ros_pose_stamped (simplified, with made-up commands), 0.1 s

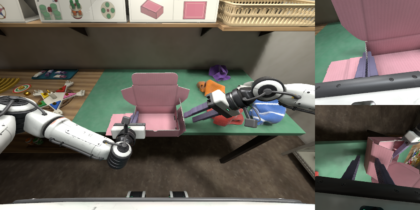R 422 -152 887, 17 59 -79, 0 80 60, 48. L 480 113 830, 91 -1 -43, 0 -100 1, 2. Base. Head 0 49. Camera 148 0 1282, 66 0 -75, 0 -100 0
right_pose: {position: {x: 0.4220, y: -0.1524, z: 0.8872}, orientation: {x: 0.025, y: 0.945, z: 0.316, w: 0.082}}
right_gripper: {position: 0.0482}
left_pose: {position: {x: 0.4803, y: 0.1131, z: 0.8304}, orientation: {x: 0.844, y: 0.002, z: 0.536, w: 0.005}}
left_gripper: {position: 0.0025}
base: {forward: 0.0000, left: 0.0000, turn_left: 0.000}
head: {pan: -0.001, tilt: 0.848}

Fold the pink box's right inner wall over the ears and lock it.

right_pose: {position: {x: 0.4210, y: -0.1184, z: 0.8878}, orientation: {x: 0.023, y: 0.954, z: 0.287, w: 0.082}}
right_gripper: {position: 0.0483}
left_pose: {position: {x: 0.4802, y: 0.1130, z: 0.8293}, orientation: {x: 0.844, y: 0.002, z: 0.537, w: 0.003}}
left_gripper: {position: 0.0004}
